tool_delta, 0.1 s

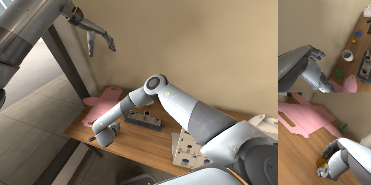R -175 661 282, -1 100 1, 4 -1 100, 33, tips 17 23 123, 26 71 125, 6 72 124, -13 41 64. L -180 167 474, 1 100 0, -75 0 -67, 96, tips 17 13 122, 29 -106 123, 6 -107 125, -18 -107 121. Base. Camera 1500, 0 69 73, 100 0 0

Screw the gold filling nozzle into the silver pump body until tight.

R500500494500500500484t502520495i499488497m500488496r500500497 L500500500 B500500500
